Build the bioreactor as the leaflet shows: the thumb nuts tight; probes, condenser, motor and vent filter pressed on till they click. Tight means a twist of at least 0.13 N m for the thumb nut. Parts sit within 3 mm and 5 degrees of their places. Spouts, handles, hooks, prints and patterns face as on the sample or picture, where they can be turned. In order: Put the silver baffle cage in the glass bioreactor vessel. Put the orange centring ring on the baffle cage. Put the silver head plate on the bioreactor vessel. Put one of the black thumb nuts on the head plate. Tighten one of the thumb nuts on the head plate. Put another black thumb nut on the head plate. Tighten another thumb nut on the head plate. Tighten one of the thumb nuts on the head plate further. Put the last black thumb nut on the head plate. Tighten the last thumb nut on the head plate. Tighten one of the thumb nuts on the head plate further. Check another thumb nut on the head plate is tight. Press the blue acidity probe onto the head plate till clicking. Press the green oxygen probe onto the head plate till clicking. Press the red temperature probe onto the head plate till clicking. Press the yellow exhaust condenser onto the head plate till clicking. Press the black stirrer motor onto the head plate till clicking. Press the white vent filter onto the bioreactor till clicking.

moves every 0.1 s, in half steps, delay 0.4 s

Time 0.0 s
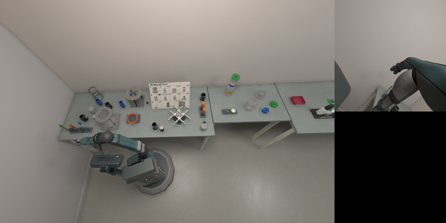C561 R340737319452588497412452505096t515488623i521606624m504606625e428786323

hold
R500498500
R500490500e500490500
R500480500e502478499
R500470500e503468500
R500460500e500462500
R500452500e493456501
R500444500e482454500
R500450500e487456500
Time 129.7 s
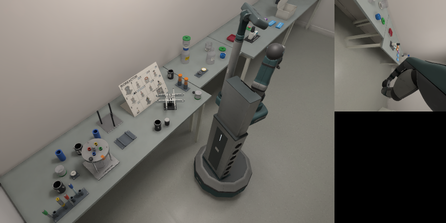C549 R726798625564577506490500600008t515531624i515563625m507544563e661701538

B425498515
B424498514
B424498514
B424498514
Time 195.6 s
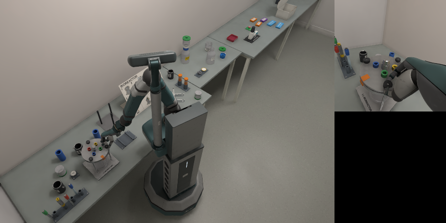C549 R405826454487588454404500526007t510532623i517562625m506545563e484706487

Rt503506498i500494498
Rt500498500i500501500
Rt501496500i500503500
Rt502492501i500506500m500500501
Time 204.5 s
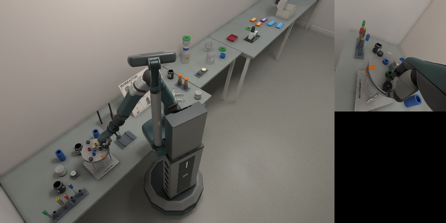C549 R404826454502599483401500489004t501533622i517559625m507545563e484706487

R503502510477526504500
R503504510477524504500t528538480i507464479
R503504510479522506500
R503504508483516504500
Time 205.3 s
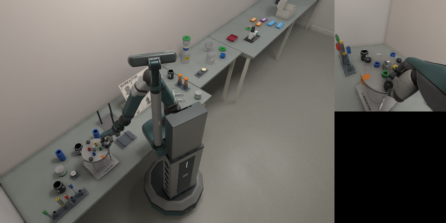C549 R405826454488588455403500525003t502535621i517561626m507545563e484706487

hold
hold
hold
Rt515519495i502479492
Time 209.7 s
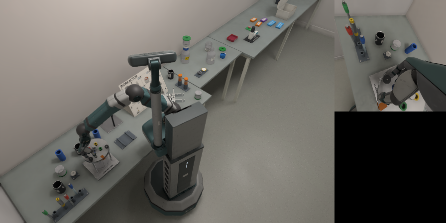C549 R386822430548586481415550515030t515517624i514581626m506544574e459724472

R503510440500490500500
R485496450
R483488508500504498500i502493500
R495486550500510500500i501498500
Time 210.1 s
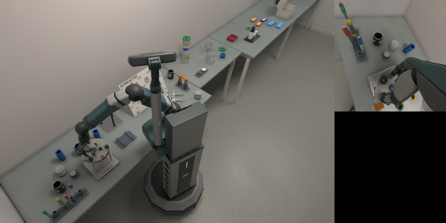C549 R385820434547586480415551517028t515517624i515576626m506544574e460723474

R521506543
R525518493500496500500
R503510440500488500500
R485496450500492500500i501497500
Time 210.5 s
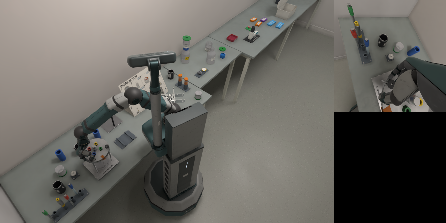C549 R385821429548586482415551515028t515517624i515576626m506544574e459725472

R483488506500504498500i501494500
R495486550500510500500i500498500
R519506542
R525518493500496500500
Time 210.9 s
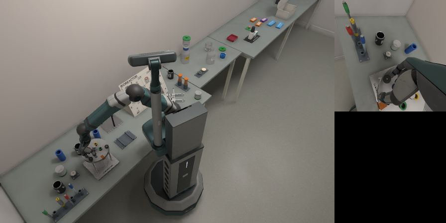C549 R386822430548586482415550514030t515517624i514581625m506544574e460724472

R505510440500490500500
R492502431500488500500i501498500
R499504454i502494500
hold
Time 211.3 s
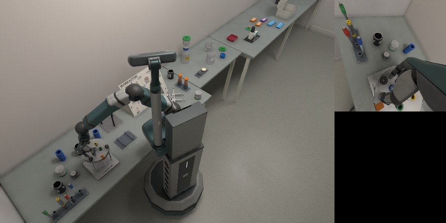C549 R386821434547586480415551517028t515517624i515576625m506544574e460723474

Ri500499500
hold
R492494503500502500500
R480482514500504500500
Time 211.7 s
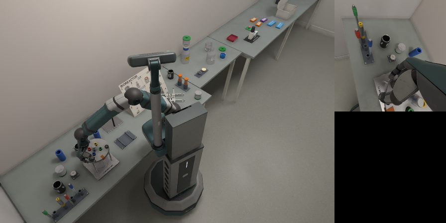C549 R386822425548586483414550512028t515517624i515577625m506544574e459726470

R484486516
R508510503
R525518515500502500500
R530508554500508500500
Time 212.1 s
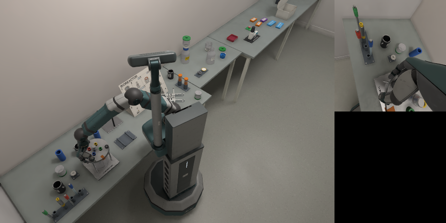C549 R386822424548586483414550512028t515517624i515576625m506544574e459726470

R511492547
R483484494500500498500
R473490451500494498500i500493499
R495510455502492498500i500494499
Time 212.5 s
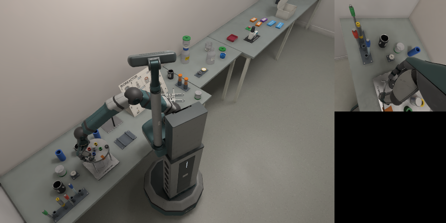C549 R386822427548586482415550514028t515517624i515576625m506544574e459725471

R520518504500498500500i500499500
R532508558500508500500
R513492548
R483486492500500498500
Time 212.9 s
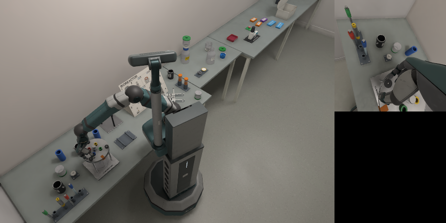C549 R385820429547586481415550515029t515517624i515578626m506544574e458725471

R473490451500494500500i500493500
R495510455500492500500
R520518502500498500500i500499500
R532508556500508500500
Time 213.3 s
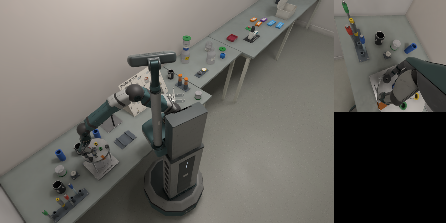C549 R387822433548586481415551516031t515517624i515581625m506544574e461722474

R513492550i500501500
R483484494500500498500
R473488451500494498500i500493499
R495510455500494498500
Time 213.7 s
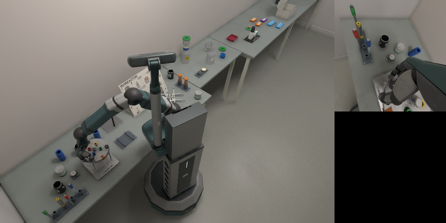C549 R385822426549586483415551513027t515517624i515575625m506544574e459725471

R520518502500500500500i500499500
R532506558500508502500
R512492556500508502500
R479486512
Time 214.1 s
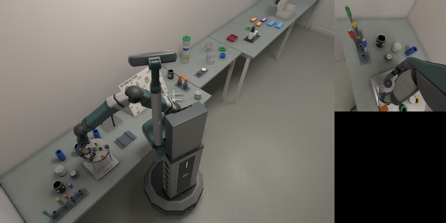C549 R384820428548586482415551514028t515517624i515577625m506544574e458725471

R469490470500498498500i500494500
R494510461500494498500i500498500
R523518492500496500500
R534506538500504500500
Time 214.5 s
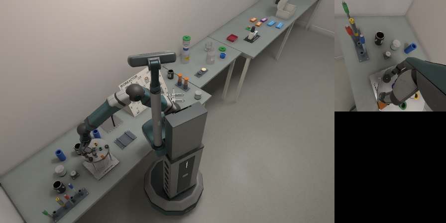C549 R387822434547586480415550516030t515517624i515581625m506544574e461722474

R513492544500508500500
R481486506500502498500
R469488468500496500500i500495500
R494510459500494500500i500499500
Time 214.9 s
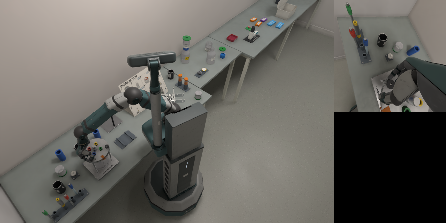C549 R386822429548586482415551514028t515517624i515576625m506544574e459725471

R523518492
R534508540500504500500
R511492544500508500500
R481486506500504498500
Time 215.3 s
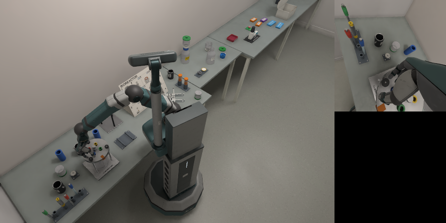C549 R384820430548586481415551516028t515517624i515576625m506544574e458725472

R471488469500496498500i499494499
R496510461500492498500i500498500
R523518492500496500500
R534508540500506502500i500501500
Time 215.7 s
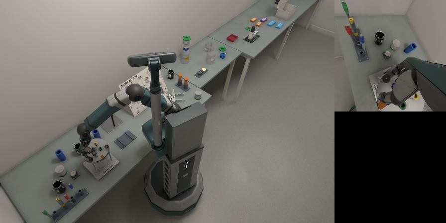C549 R387822434547586480415550516030t515517624i516580626m506544574e461722474

R511492544500508500500
R481486508i498495499
R473490475500498498500i498492499
R496510463500494500500i500497500
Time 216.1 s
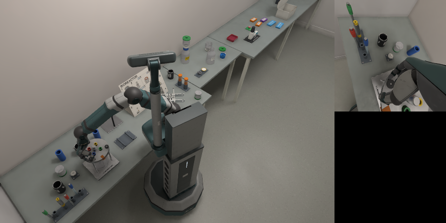C549 R386823429548586482415551514028t515517624i515576625m506544574e459725471

R522518486
R527506525500502500500
R520498538500506500500
R513502528i498497500
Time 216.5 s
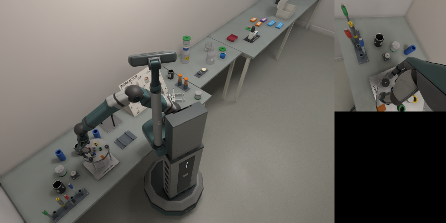C549 R384820431548586481415551516028t515517624i515576625m506544574e458725472

R510502521i496494500
Ri495492499
R508504519i495490499
R508502519t500504500i494500499
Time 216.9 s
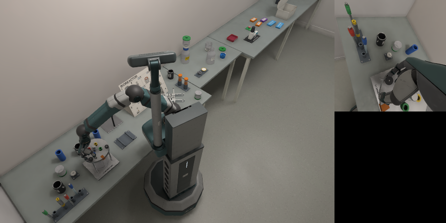C549 R387822430547586481415550515030t515517624i519581626m506544574e461723473

R508490519500500498500i495502499
R508480517500494500500i495502499
R505480513501484506500t500503500i495500499
R501484512501474512500t500503500i495499500
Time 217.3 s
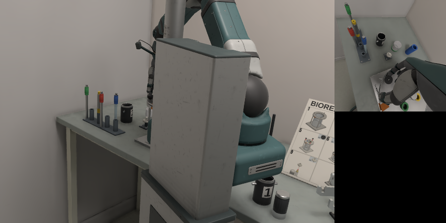C519 R490595585481587454515549586031t515517624i520582626m506544574e532495511

R506490501516468500500i498499500
R498496504516468498500t500507499i500489500
R493498505516468498500t500501500i500495500
R496500502518466498500i500488500
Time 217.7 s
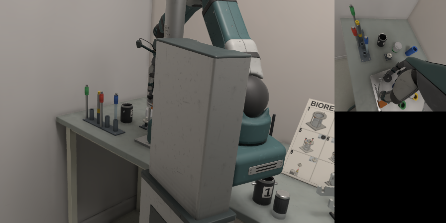C519 R491592584484588454509547588030t515521624i517588625m506544574e533493510

R496502502519466496500t500505499i500492499
R496502502519468496500t502522494i502477495m501500497
R496504502519468496500t500498500i500496500m500500501
R498504500519468494500t500499500i500497500m500500501
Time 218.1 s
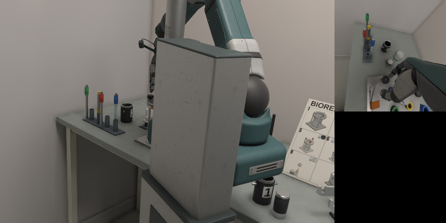C519 R492591585494593463488537592021t515526624i515580625m506544574e534491507

R498504500521468494500t499486503i499507502
R496504500521470494500i499503501
R496504500521470492500
R496504500521470492500
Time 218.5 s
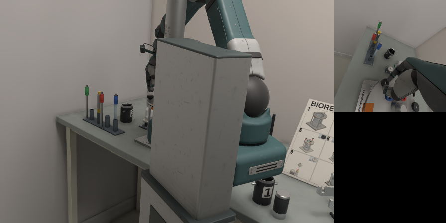C519 R491592586505597476466525591001t516537621i517563623m506543572e534489505

R496506500521470492500
R496506498521470490500
R498506498521470490500
R498504498523472490500
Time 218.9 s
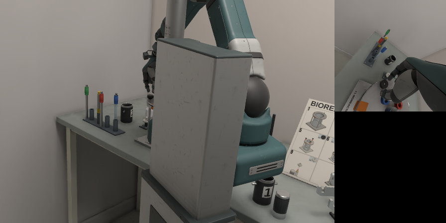C519 R491593587513599492447513584018t515524624i515570625m506543574e535488503

R498506498523472488500
R498508498523472488500
R498508496523474488500
R498508496523474488500
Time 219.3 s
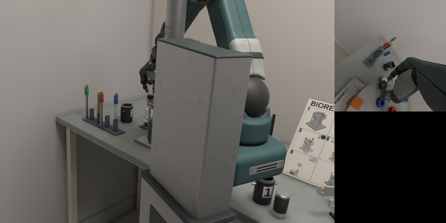C519 R491594588520597512430505571019t515523624i515570625m506543574e535487501

R498508496524474486500
R498510496522476486500
R500516498517484490500
R500520498511492495500
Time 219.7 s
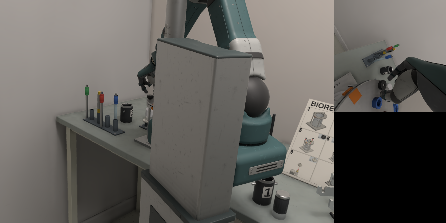C519 R491595588523592533417500556019t515523624i515570625m506543574e535486500

R500514498504496498500
R500506500
R502500500
hold
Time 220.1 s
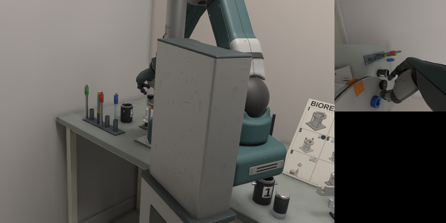C519 R490597588524583550409501542019t515523624i515570625m506543574e534487500

Rt499503501i500495500
hold
R502498498t500504500i500495500
R500498498500500500500t500506500i500495500
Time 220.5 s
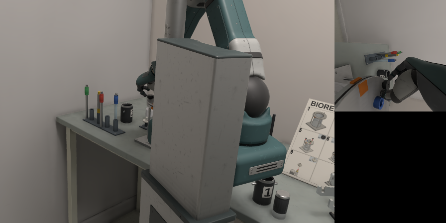C519 R490599588524582552409501541017t516525624i515570625m506543574e533487501

Ri500495500
Rt501506498i501494498
R500500500498502500500t502521492i503479492m500500498
R500500502492508503500t504535484i506467484m500500497
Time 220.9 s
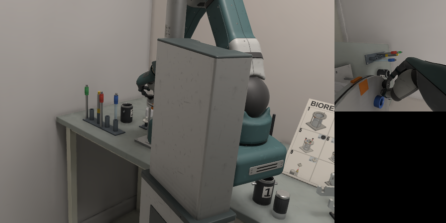C519 R491599588524582552409501541012t515528625i515566625m506543574e533487501

R500498502485514508500t504538481i507464481m500500497
R500496502483518510500t504538482i507464481m500500497
R500496504481520510500m500500497
R500496504481522512500m500500497
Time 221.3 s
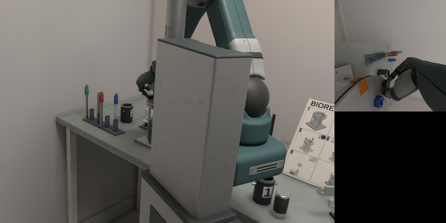C519 R491599588524582552409501541009t515530624i515563625m506544574e533487501

R500498502483522512500m500500497
R502498502483524512500t506539481m500500497
R502498504482526514500
R504498504484526514500m500500497
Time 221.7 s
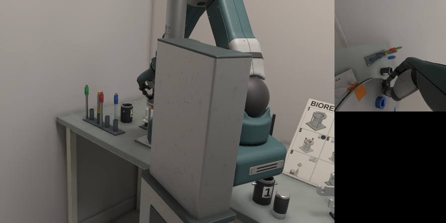C519 R491599588524590536415501553007t515531624i516562625m506544569e534487501

R504498504484526514500
R504498504486528517500t511539481m500501497
R506498503486530517500
R506498503486530517500
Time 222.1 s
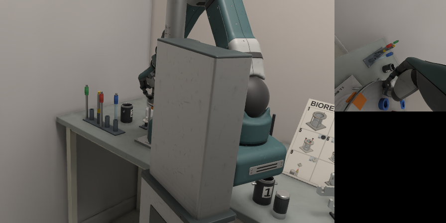C519 R490599588519596520426500568007t511531624i517561625m506544566e534488502

R508498503488532519500t514539481
R508498503490532519500
R508498503490532519500t517539480i505467482
R510498503492532519500
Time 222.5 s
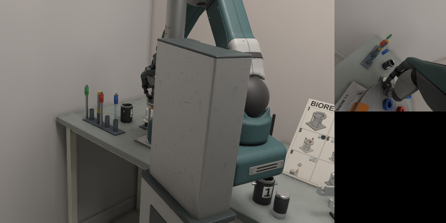C519 R490599588510599507442500581007t508531624i517561624m506545563e534489503

R510498501492532521500t521538480
R510498501494532521500
R512500501496530522500
R512500499496530522500t523538480i505467482
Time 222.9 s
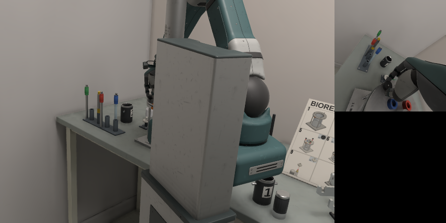C519 R490599588497600498462500593006t505532623i518560624m506545563e535489504

R510500499496528522500
R510500499498526522500
R510500499500526522500t525538481
R510502499502526522500
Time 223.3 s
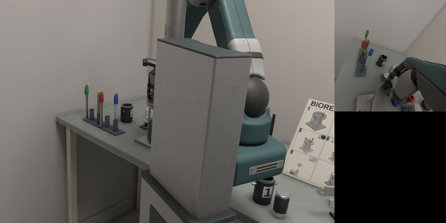C519 R490599588480598497483500599005t505533622i518561625m506545563e536488503

R510502497502524522500
R510502497502522522500
R510502499502520520500
R508502499502514514500
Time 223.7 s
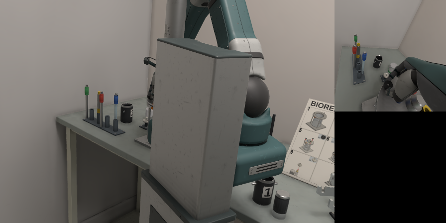C519 R491599588465594501502500600005t505533622i518562625m506545563e536488503

hold
hold
Rt516528489i503470486
Rt507510498i500490497
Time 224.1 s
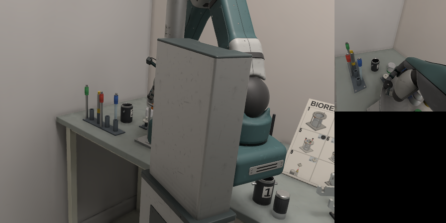C519 R491599588452588508516500599005t506534622i518563625m506545563e537487503

Rt500499500i500501500
Rt501496500i500503500
Rt501494500i500504499
Rt506488502i498507499m500499505
Rt509488503i497507500m500499506
Rt511489502i498502500m500500507
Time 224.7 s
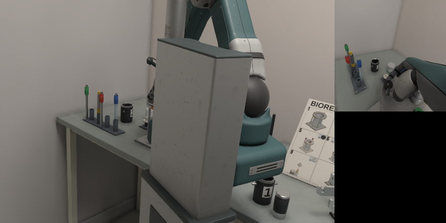C519 R491599588451587509517500598006t504534622i518565626m506545563e537487503

Rt510493501i499499500m500500506
Rt503500501m500500505
Rt499503500m500500502
Rt497504500m500500502
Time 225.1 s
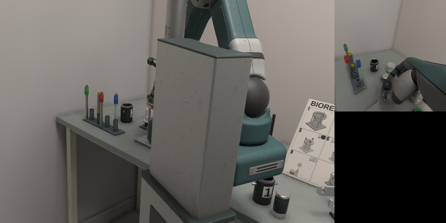C519 R492599588451587509518500598018t510525623i517571625m506544567e537487503

R500498500t498503500
R500486500500498498500
R502472500503494492500
R506464503507486487500
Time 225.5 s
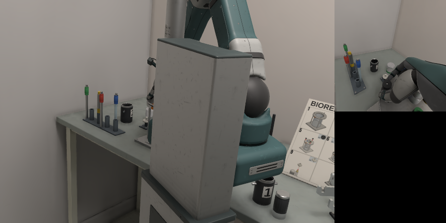C519 R492599588451587509518500598022t517520625i516571625m506544573e537487503

R510462503510480479500
R515464508511476475500
R519466508511476473500
R523470509511478473500
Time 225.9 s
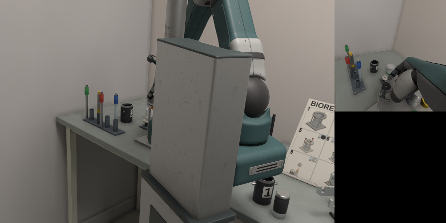C519 R492595588454588509514498599019t515523625i516571625m506544574e538486501

R527472511511478475500
R529476511511478473500
R531478511511478473500
R533482512511478473500
